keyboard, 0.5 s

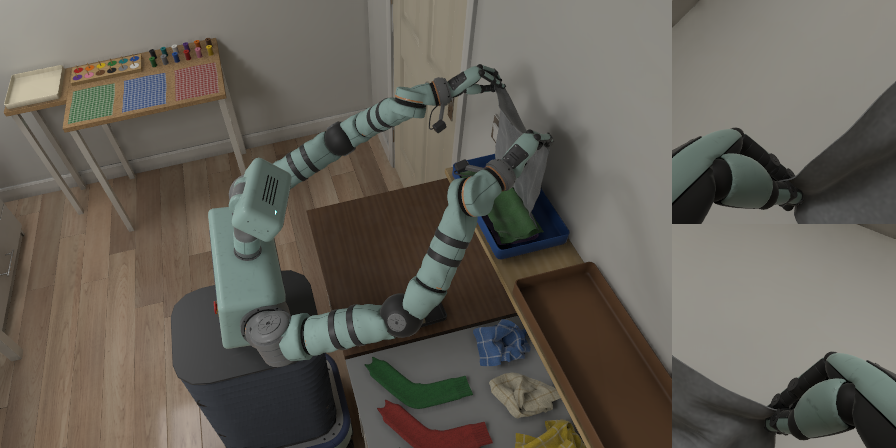R 349 782 843, 73 38 57, 41 -91 9, 0, tips 12 35 105, 19 40 105, 3 38 106. L 299 790 1041, 90 42 12, -41 91 -9, 0, tips 13 -37 105, 18 -43 106, 4 -37 104. Base. Camera 2262, -7 76 64, 100 9 0

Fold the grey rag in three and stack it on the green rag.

R> a27 f19 s5 k2 j8 L> a26 f19 s5 k2 j8
